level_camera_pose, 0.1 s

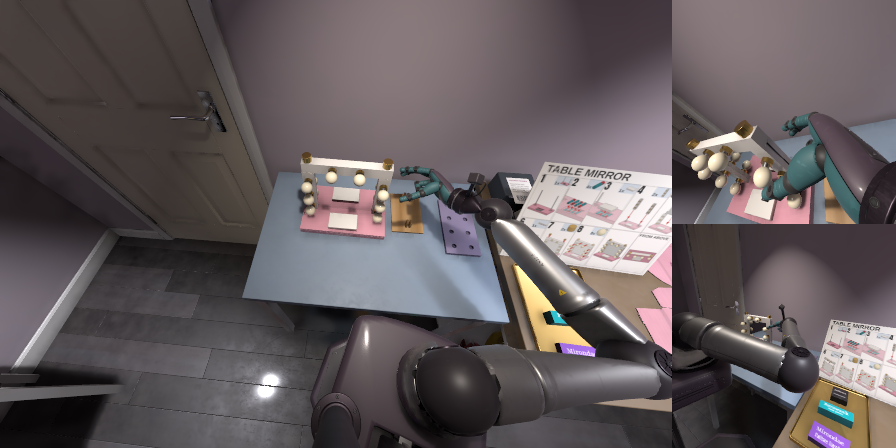R 199 545 475, -92 36 16, 18 1 98, 92, tips 15 -7 124, 24 101 126, 6 100 125, -10 40 66, -22 39 59. Base. Camera 745, 0 85 53, 100 0 0
R550636369408536516518501598092t500500500i500500500m500500500r500500500l500500500 B500500500

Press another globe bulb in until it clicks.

R544640369407536511512500599092
